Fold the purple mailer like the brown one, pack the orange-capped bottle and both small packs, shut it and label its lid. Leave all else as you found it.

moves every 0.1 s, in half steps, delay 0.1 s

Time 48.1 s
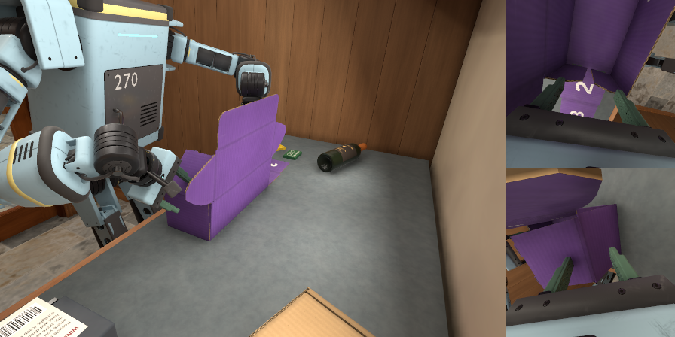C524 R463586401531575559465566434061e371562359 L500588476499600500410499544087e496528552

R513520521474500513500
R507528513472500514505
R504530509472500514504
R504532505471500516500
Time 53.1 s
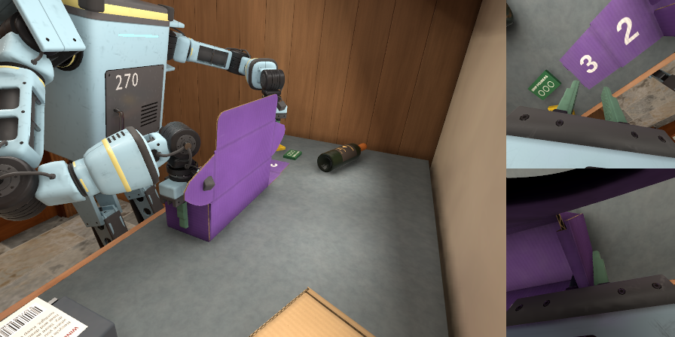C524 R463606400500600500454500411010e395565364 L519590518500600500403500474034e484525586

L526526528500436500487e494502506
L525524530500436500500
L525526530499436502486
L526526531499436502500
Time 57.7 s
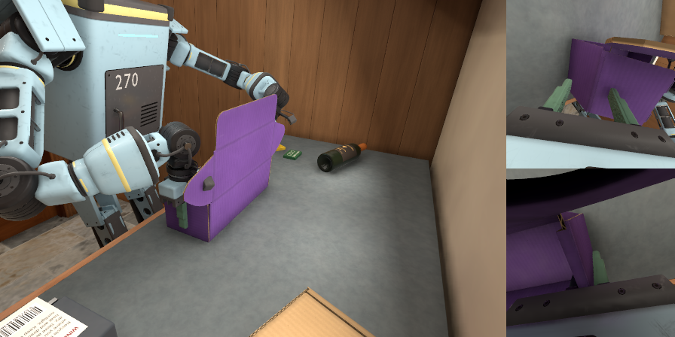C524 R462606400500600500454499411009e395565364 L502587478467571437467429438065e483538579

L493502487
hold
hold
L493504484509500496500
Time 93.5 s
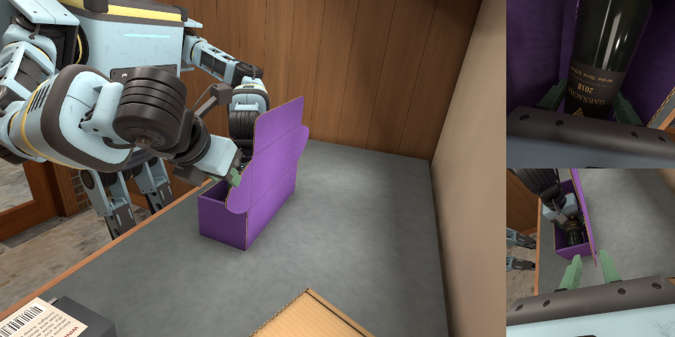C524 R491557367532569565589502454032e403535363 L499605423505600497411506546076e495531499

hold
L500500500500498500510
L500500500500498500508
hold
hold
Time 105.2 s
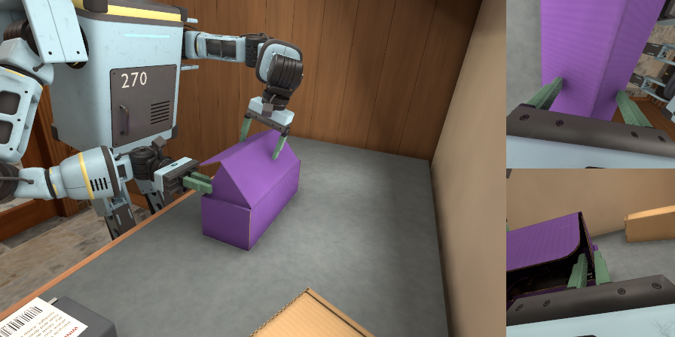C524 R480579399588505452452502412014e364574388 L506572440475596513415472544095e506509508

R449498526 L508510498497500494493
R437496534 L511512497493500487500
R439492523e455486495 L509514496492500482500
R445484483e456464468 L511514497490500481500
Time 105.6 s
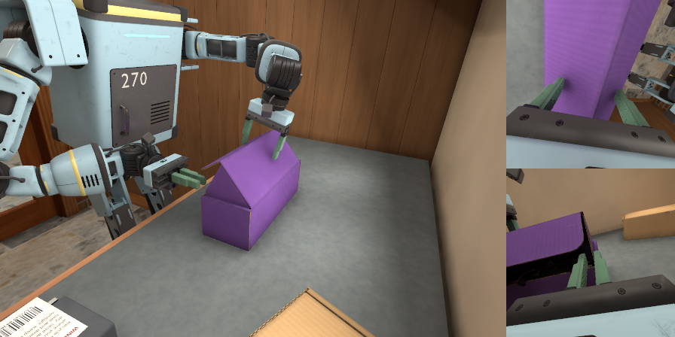C524 R469579404588506452452502412014e355573388 L507573440480598510413478545089e507509510

R452476446 L512514495488500480482
R456472432 L512516495489498478500
R462474442 L508516498489500475490
R479484468 L502520501484500471493
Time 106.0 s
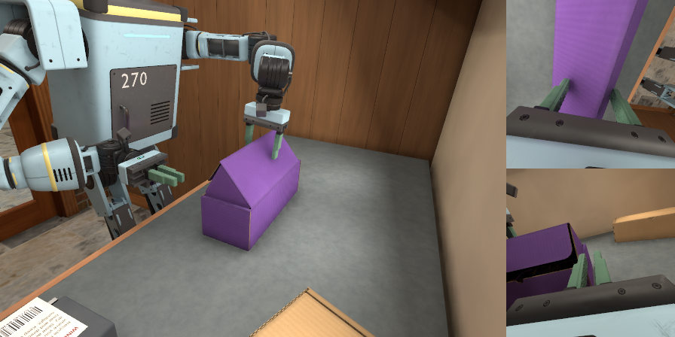C524 R459573394588505452452502412014e345559378 L508575439495600502411494546068e509507514

L496526503485500466495
L496528503485498466500e507488516
L496526503484498471500e505490512
L496522503488500477500
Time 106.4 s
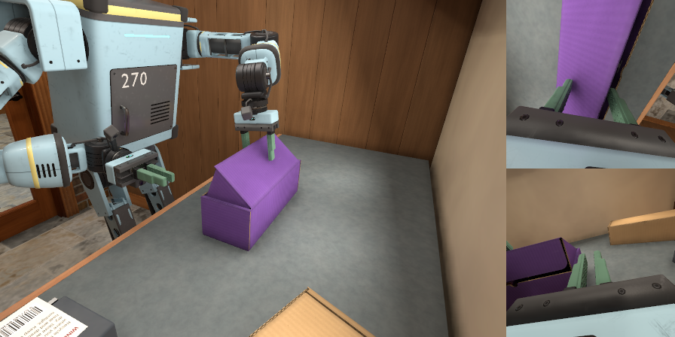C524 R457572392588505452452502412014e344558377 L507580440517598491413520545063e510505518

R501500498 L494518503
L485512510507500516500
L475510516519500536523
L467514518519500536500
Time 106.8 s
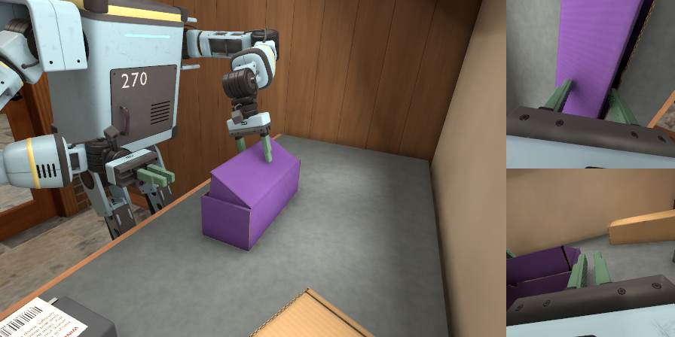C524 R457572391587505452452502413014e344558377 L505581441517598491413520544065e510506518

L471520516513502526529
L476524514509500517500
L481526510506500510505
L482524511505500507500
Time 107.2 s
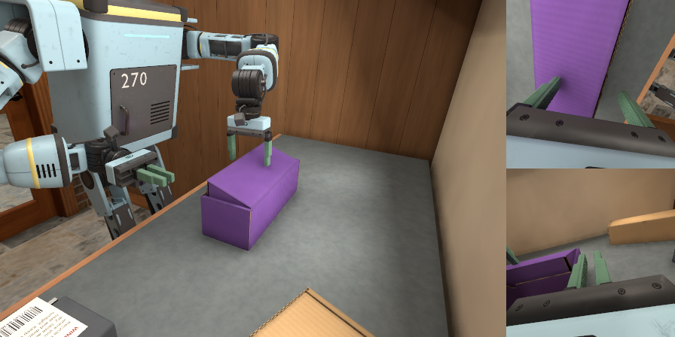C524 R457572391587505452452502413014e344558377 L499584444503600499411503546105e510510518

L486518508
hold
L494492503
L496442503e503464506
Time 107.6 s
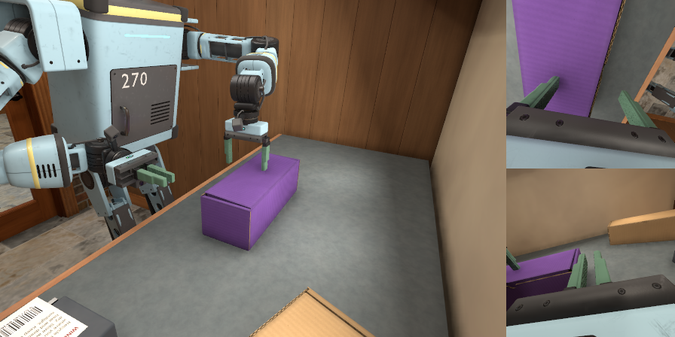C524 R457572391587505452452502413014e344558377 L497586445501600500411501546105e510511518

L499408502e504444509
L499436502e501462507
L499482502
hold
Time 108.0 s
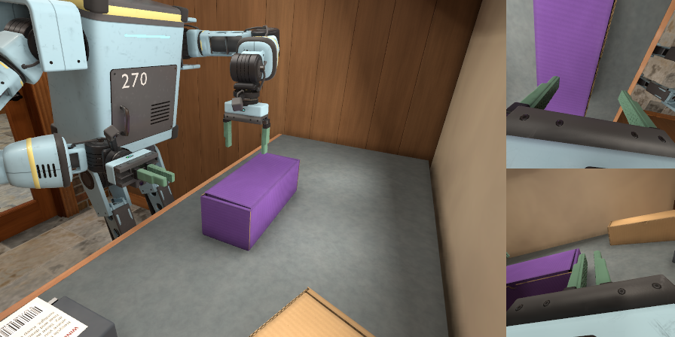C524 R457572391587505452452502413014e344558377 L497573445501600500411500546105e511503519

hold
hold
hold
R498502499
hold
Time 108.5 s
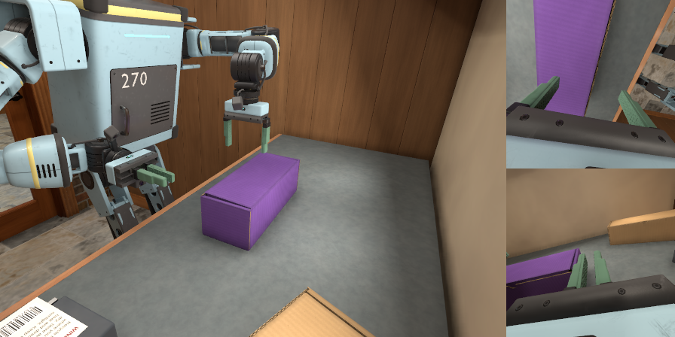C524 R457572391587505452452502413014e344558377 L497573445500600500411500546105e511503519

hold
hold
B499497500
B497491500
B494483500
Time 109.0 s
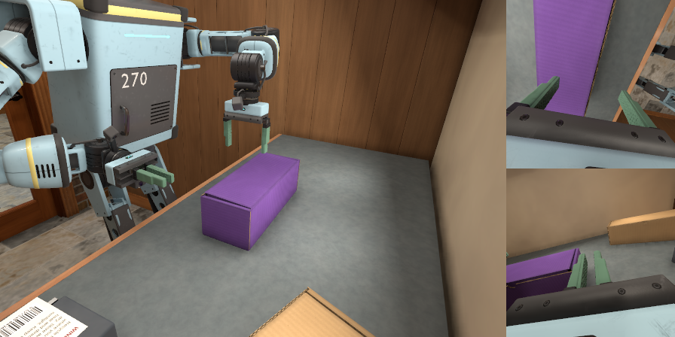C524 R456572391587505452452502413014e343558376 L497573444500600500411500546105e509503518

L496500495 B491476500
L496500495500500500500 B489471500
B488468500
B488469500
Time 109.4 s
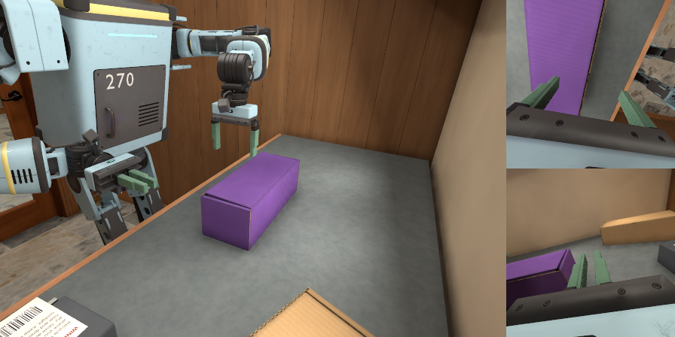C524 R446572382587505452452502413014e333558367 L487573435500600500411500546105e500503510

B489471500
B491476500
B494483501
B497491501
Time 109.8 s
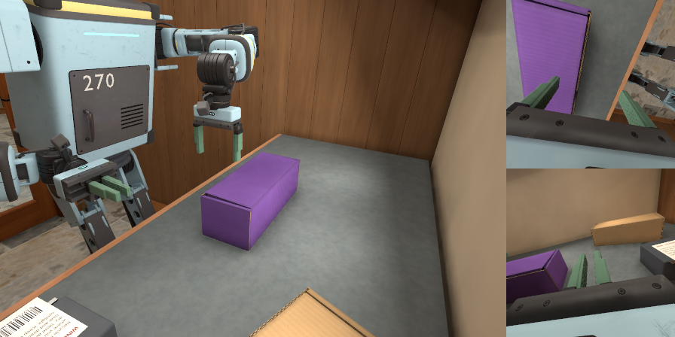C524 R437572374588505452452502412014e325558360 L478573428500600500411500546105e492503502

hold
hold
hold
hold
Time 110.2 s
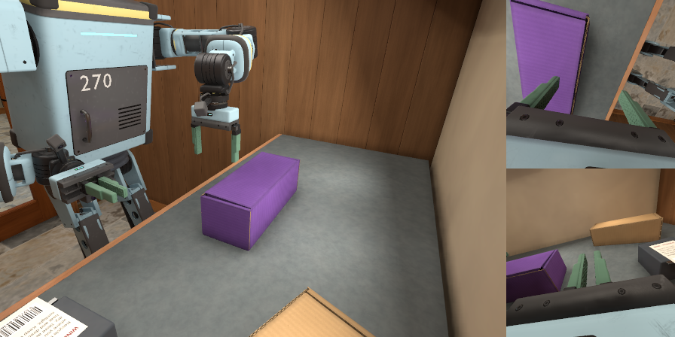C524 R438572374588505452452502412014e325558359 L478573428500600500411500545105e491503502

hold
hold
hold
R562502500485470510500 L516498509500476500485
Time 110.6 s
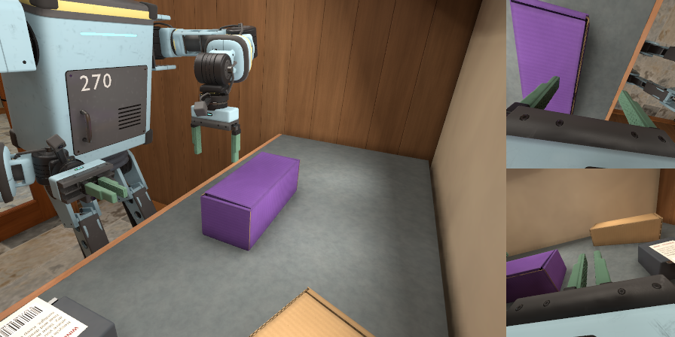C524 R438572374588505452452502412014e325558359 L478573428500600500411500545105e491503502

R616500498469442519503 L531494518500450500470
R622470486450432520500 L541492521500440500500
R593442477438432516500 L539494520499440502470
R550418457424442512500 L537492521500440500500e507490525
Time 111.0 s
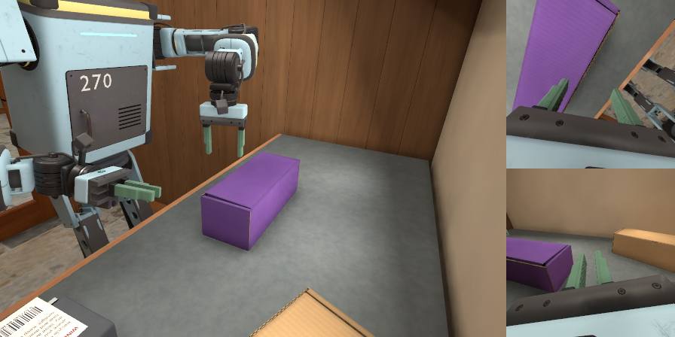C524 R461567371599509493496467406017e336546346 L486572431500600500400500507061e493503507

R508410440413454508500 L536492522500440500484e506488522
R469420421406474509500 L536492522500440500500e505492524
R438444406405494511503 L537492521500442500484e503494523
R411474397412514515500 L537492521500440500500e503494523
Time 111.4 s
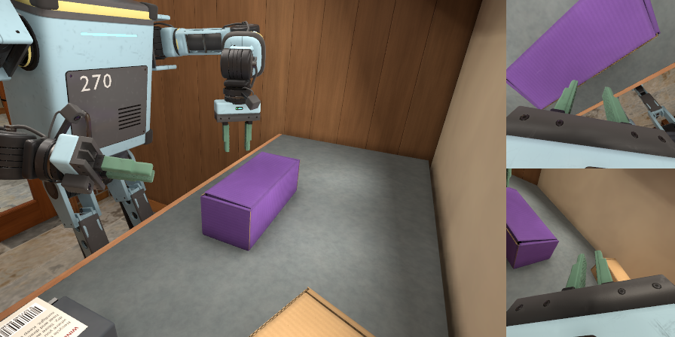C524 R456550355598518504517416449020e329518339 L493570436500600500407500463031e494501511

R396500396423532514500 L537492521500440500484e504496521
R387528407438544513500 L536494522500440500500e504496521
R384552421452550512500 L538494522500442500485e503494520
R386574445470554508500 L538492522500442500500
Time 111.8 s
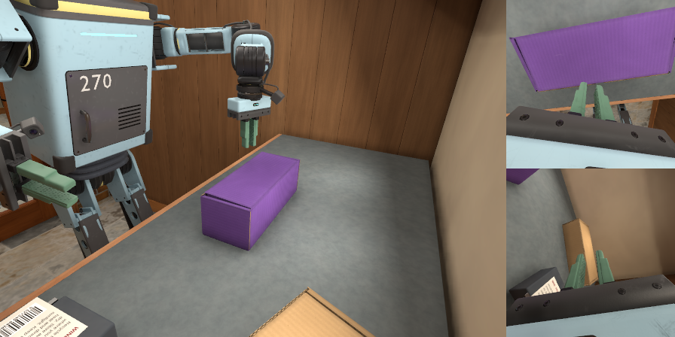C524 R432555336591523466520403487020e316502343 L501569441500600500432500426001e495500516

R391592469485556506503 L535494520500444500500
R401608497499552502500 L521496512500466500500
R412608515506546501500 L508498502500488500500
R446570515506528501500
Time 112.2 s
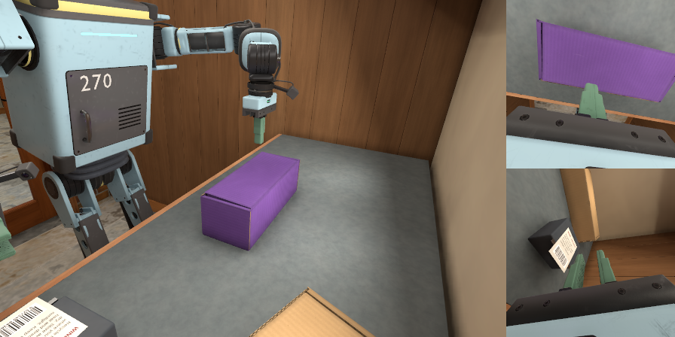C524 R410576333572524435518403485023e319512342 L506568443500600500454500411000e495500518

hold
R498506503501502498500
R501502503
hold
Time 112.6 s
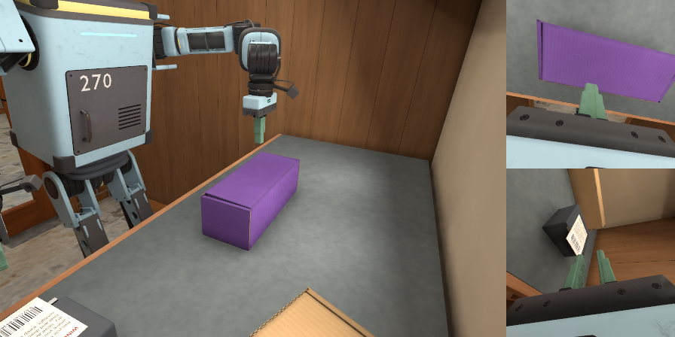C524 R408579334569524432517403483023e320514342 L506568443500600500454500411000e495500518

hold
hold
R502500501
hold
R503500499
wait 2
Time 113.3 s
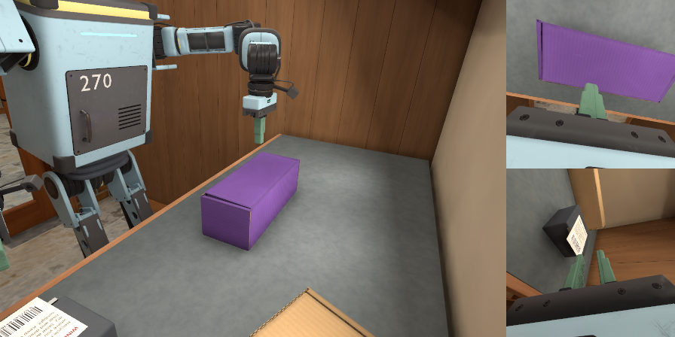C524 R408579334569524432517403483023e320515342 L506568443500600500454500411000e495500518

hold
R512540484494502494497
R523576467490504490500
R534572460 L500502500
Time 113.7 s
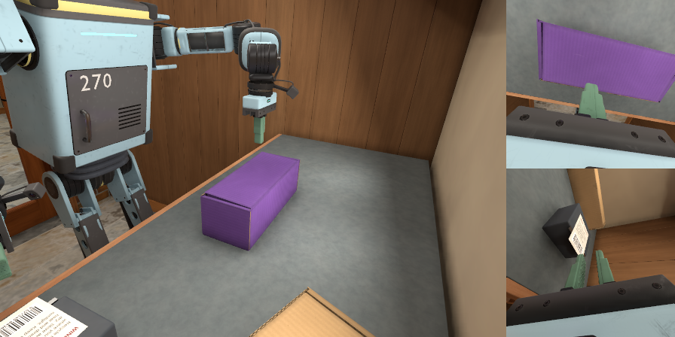C524 R411587331569519430513402487020e324523342 L506568443500600500454500411000e495500518

R538542457
R537518463e524518498
R530508471500500500500
R517500482
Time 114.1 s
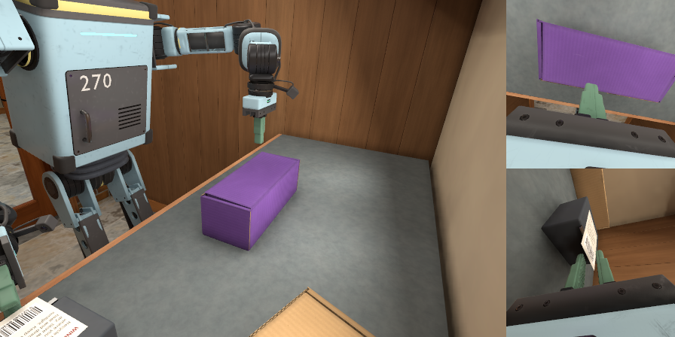C524 R419593323569517429512401488020e329529342 L506568443500600500454500411000e495499518

hold
hold
R500500500
R500500500500500500480
hold
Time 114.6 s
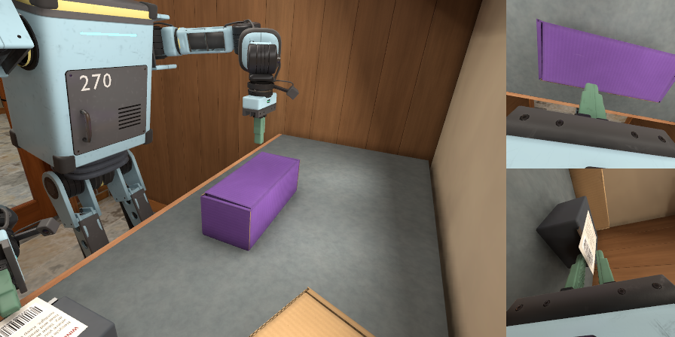C524 R419593322569517430512402487018e329529342 L506568443500600500454500411000e495500518

R500500500
hold
hold
hold
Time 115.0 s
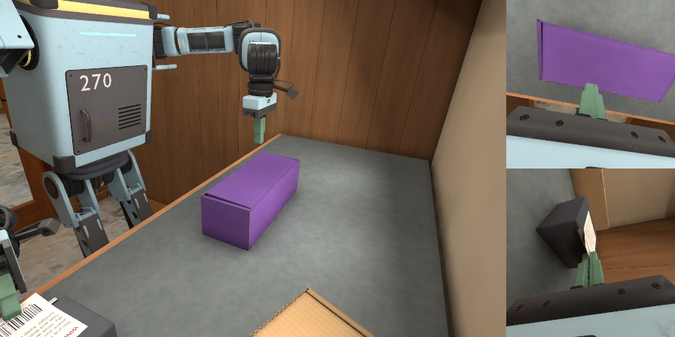C524 R419593322569517429513401489001e329529342 L506568443500600500454500411000e495500518

hold
hold
R498502499
hold
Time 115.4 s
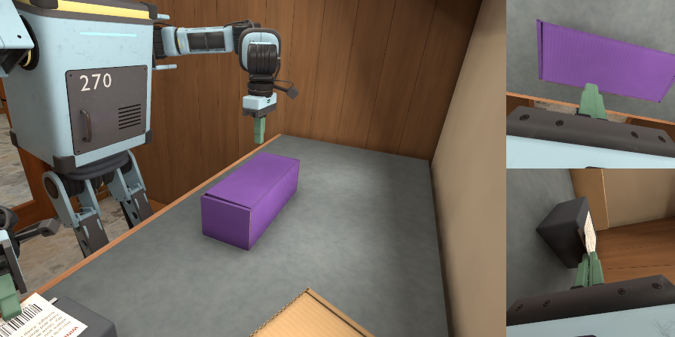C524 R419593322569517430512401489000e329529342 L506568443500600500454500411000e495500518

hold
R489484503
R478462511
R459432523499500497500
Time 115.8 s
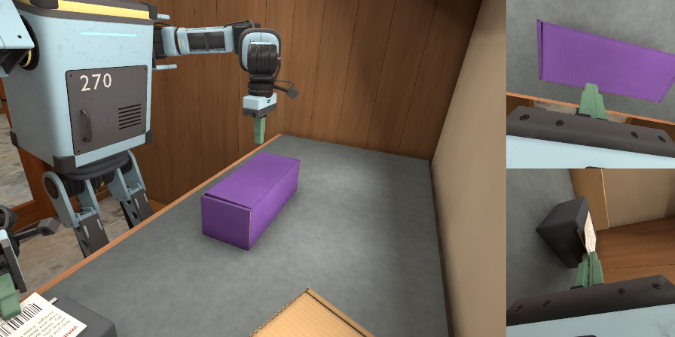C524 R418591322569517429512402488000e327526341 L506568443500600500454500411000e495500518

R452418537497496496500
R488426558497478496500
R538446574497462498500
R577470580498452499500
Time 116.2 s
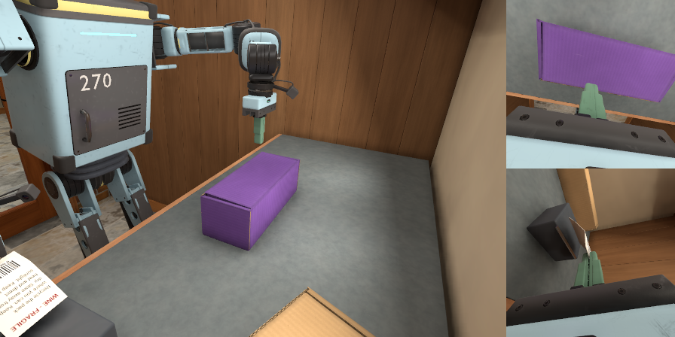C524 R413576332576515437512401490000e320514342 L506568443500600500454500411000e495500518

R596486579500448500500
R600496579500446500500
R601496582499446502500
R599496581499446502500
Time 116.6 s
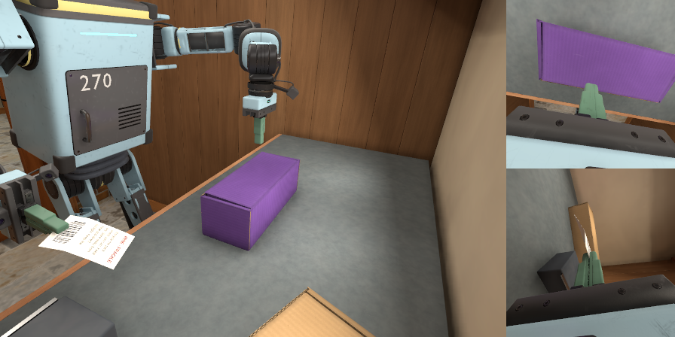C524 R433572349594515469514401496000e325519341 L506568443500600500454500411000e495500518

R599496581501446503500
R596498579501446503500e557542493
R592498577502448501500e566542493
R573498562501458503500
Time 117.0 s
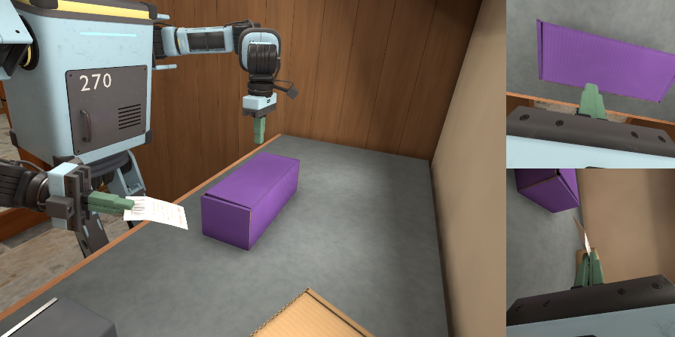C524 R454571367598516508516401502000e336529339 L506568443500600500454500411000e495500518

R552500546499470502500
R544498536500476500500e544520499
R540500534502478501500e554500494
R543498533500478500500e567478487
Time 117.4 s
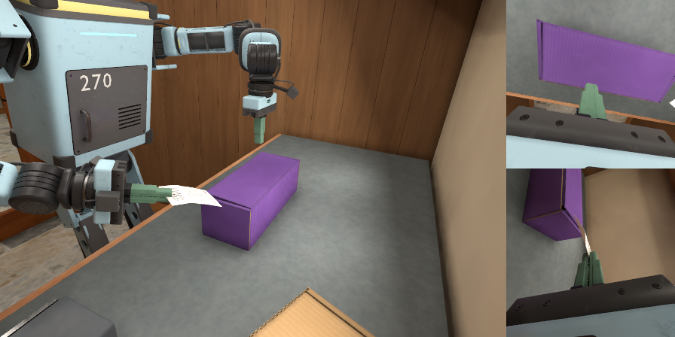C524 R465571377594516530515401505000e346533339 L506568443500600500454500411000e495500518

R542498535499476502500
R542498535501476503500
R540496534502476501500
R547498543502472501500
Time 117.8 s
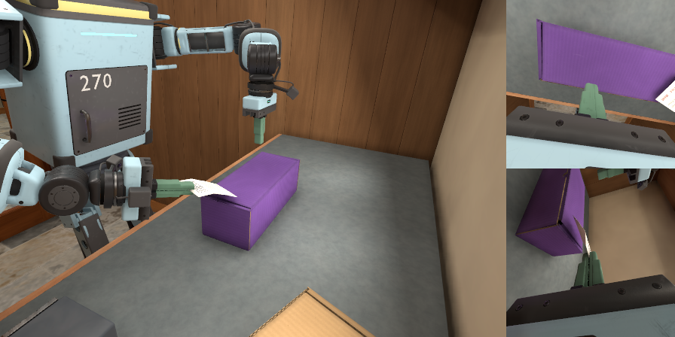C524 R475570384587517546515401508000e363525337 L506568443500600500454500411000e495500518

R565498560499462502500
R569496562499460502500
R542496535499476502500
L500500500
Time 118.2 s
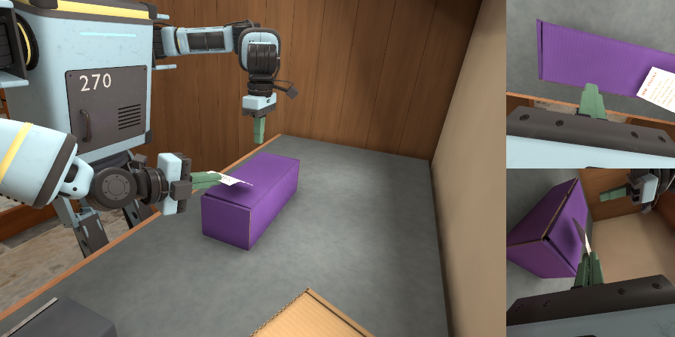C524 R487569396572517567512402512000e386516341 L506568443500600500454500411000e495500518

hold
R497500498
hold
hold
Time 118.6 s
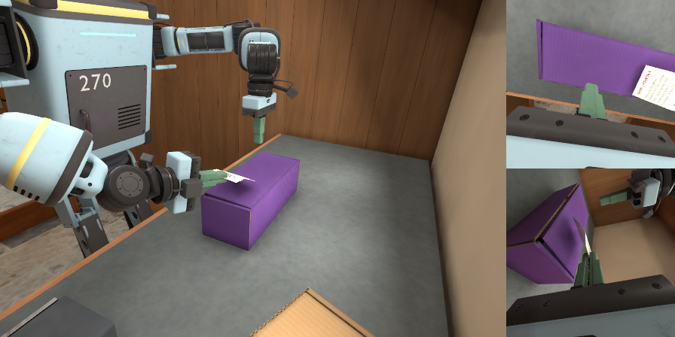C524 R487569396572518567513402512000e386516341 L506568443500600500454500411000e495500518

R502500501
R502500501
hold
hold
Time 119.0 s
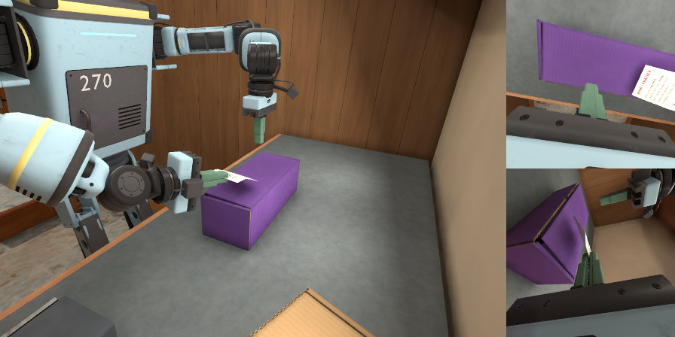C524 R488569396572518567513402512000e386516341 L506568443500600500454500411000e495500518

R516528529494500506500 L486518455
R526554556489500512500 L471536413500498500500
R524560550491498511500 L462546392e473528393
R515544527 L467540399e468524402
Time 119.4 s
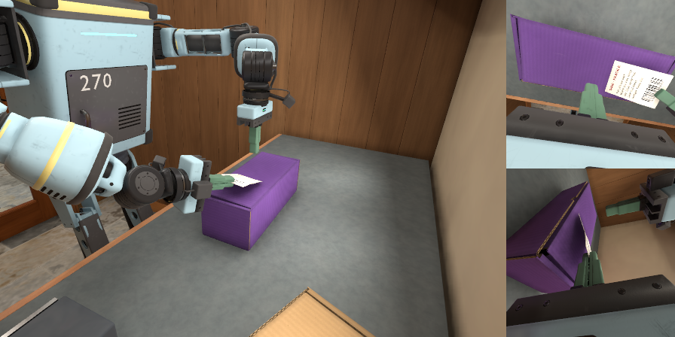C524 R492578404570525567519403517000e394520345 L501574429500600501455500411000e492504503

R507524513 L478524437e477516439
hold
L502498501497498501500
hold
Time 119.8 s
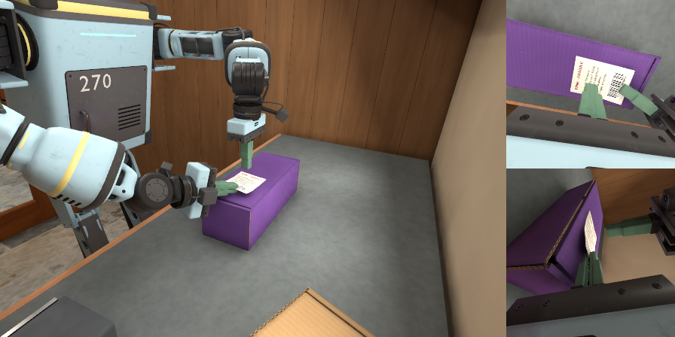C524 R493581406570526567519403517000e395522346 L499577421500600500455500411000e489506495

L500502500500500500500
hold
L500514500
L503540504
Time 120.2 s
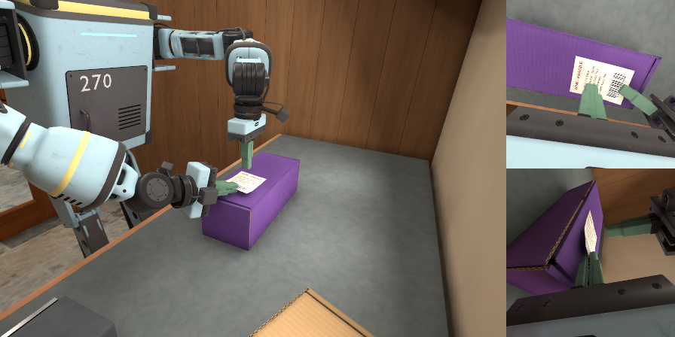C524 R493581406570526567519403517000e395522346 L499578421500600500455500411000e489507495

L503554506
R500500500 L503548504
R500498500 L500528500
R500494500 L501514498
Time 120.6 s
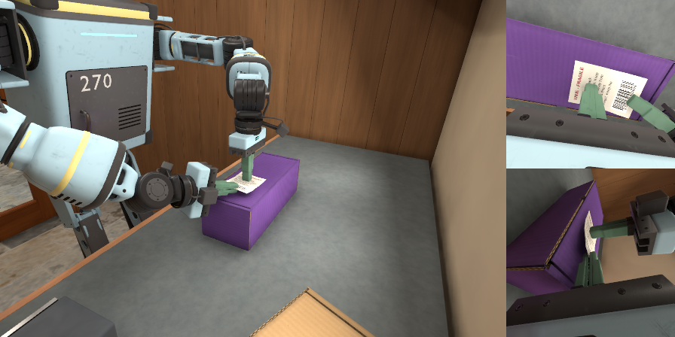C524 R493581406570526567519403518000e395522346 L499587421500600500455500411000e488512495

R499494497500500500514
R497496496
R490496481
R481494460
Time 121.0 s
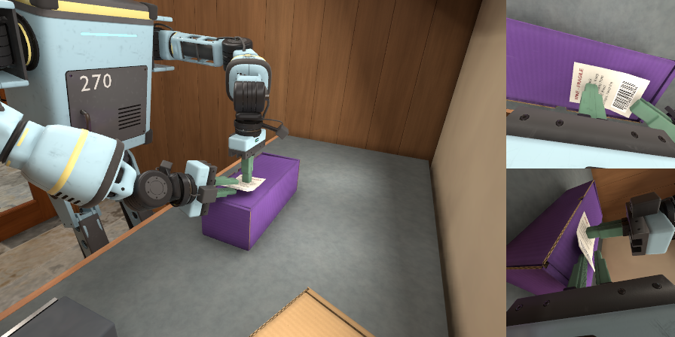C524 R492580404570526566519403518014e394521346 L499587421500600500455500411000e488512495

R470486439 L500498500
R464476425e455466475 L500486500
R461464418 L497478494500500500540
R457454414 L491478483
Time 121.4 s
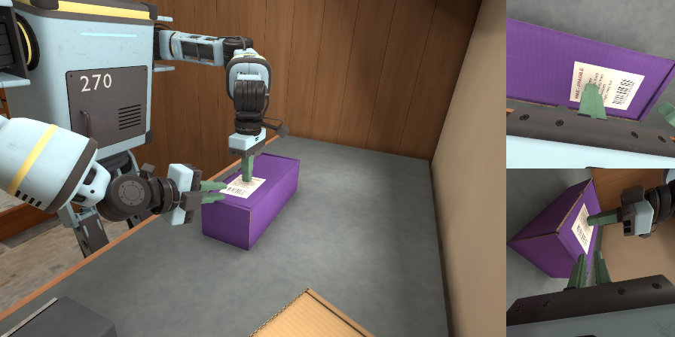C524 R484575389570526566519403518014e385514340 L499585421500600500455500411000e488511495

R465462432 L487492479500500500540
R483480465 L490502481500500500540
L494514485500500500540
L498524495500500500529
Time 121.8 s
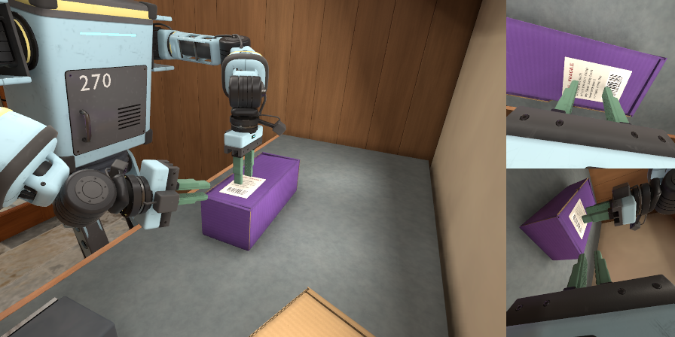C524 R479570380570526567519403518014e380508338 L497585417500600500455500411058e486512491

L500522500
L500512500
hold
hold
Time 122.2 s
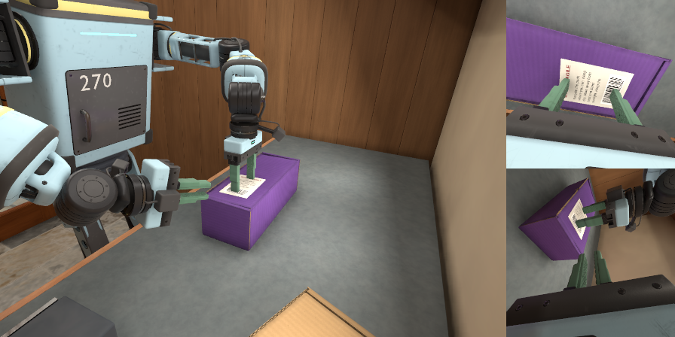C524 R479570380570526567519403518014e380508338 L497587417501600500455500411073e486513490

hold
hold
hold
R499500497
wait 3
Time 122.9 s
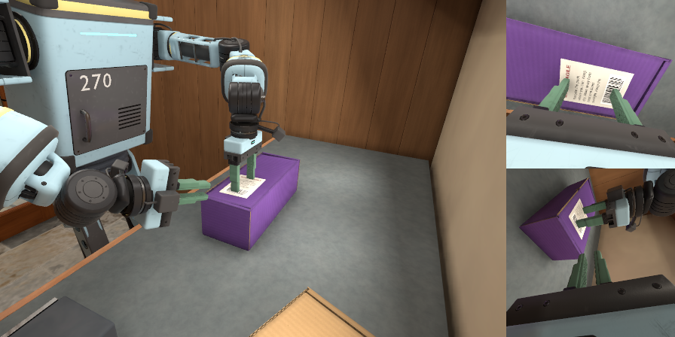C524 R479570380570526567519403518014e380508338 L497587417501600500455500411073e486513490

R489484496500502500528 L491458504499500502503e507468508
R475470491500502500540 L478412511499500502513e513440521
R467462489500500500540 L459392520e515430534
R467470493502498501533 L439416530
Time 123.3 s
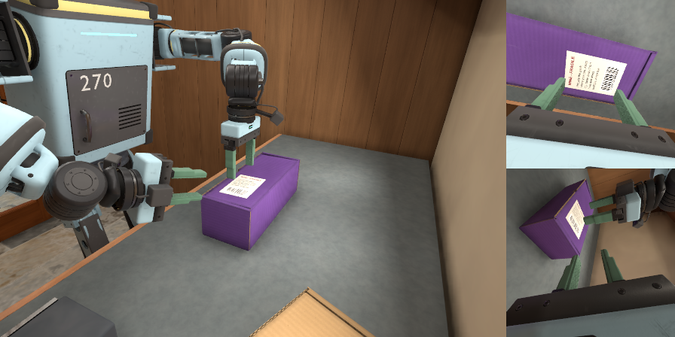C524 R475565378570526566519403518051e374504337 L492573419500600499455499411086e488503495

R481480496 L459450523
R495494497500500500500 L486482508
L500500500502500501500
hold
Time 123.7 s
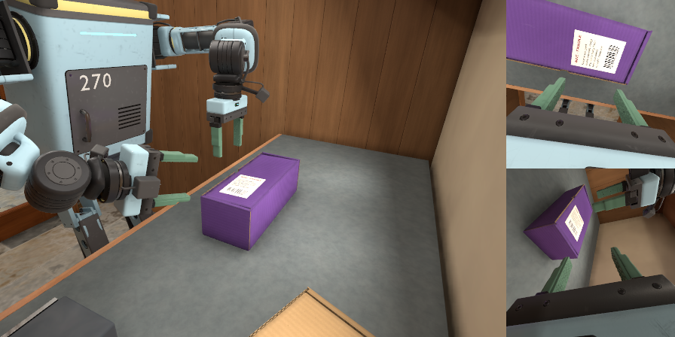C524 R473562378570526566519403518070e372503336 L487567422500600500455500411086e489499498

hold
hold
hold
hold
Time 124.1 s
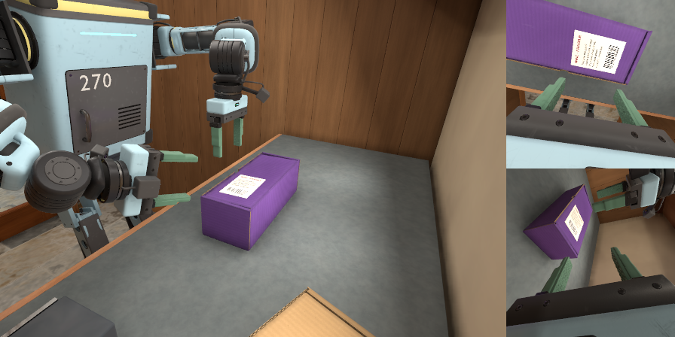C524 R473562378570526566519403518070e372502336 L487566422500600500455500411086e489499498

hold
hold
hold
hold
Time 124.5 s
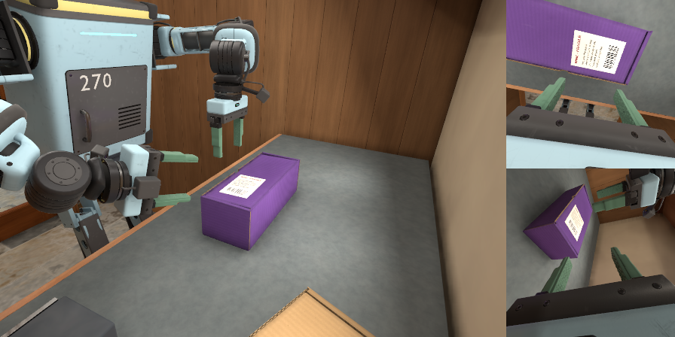C524 R473562378570526566519403518070e372502336 L487566422500600500455500411086e489499498

hold
hold
hold
hold
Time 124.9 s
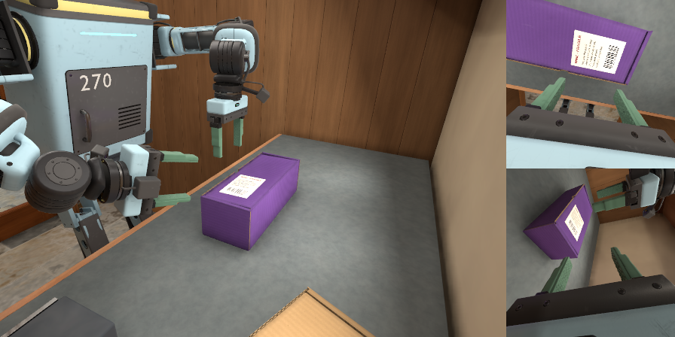C524 R473562378570526566519403518070e372502336 L487566422500600500455500411086e489499498

done
